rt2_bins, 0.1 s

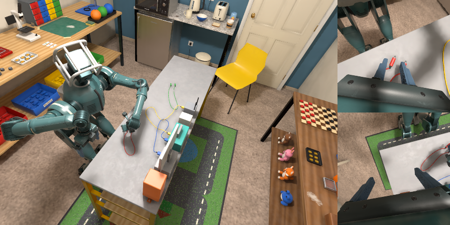R 339 -340 262, 0 0 -100, 0 100 0, 110. L 353 -2 48, -45 36 -82, 63 78 -1, 34. Base. Camera 845 -765 1160, -19 67 -72, 92 38 11

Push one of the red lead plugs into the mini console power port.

0 128 128 128 128 128 128 0 127 129 121 128 128 128 177 128 128 128
